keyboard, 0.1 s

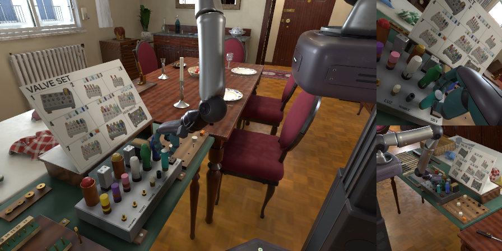R -69 419 570, -16 98 7, -86 -17 47, 17, tips 13 31 124, 24 63 125, 6 63 125, -10 42 56, -22 42 51. Base. Camera 558, 1 49 87, 100 -2 0

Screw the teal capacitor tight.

> e11 x15
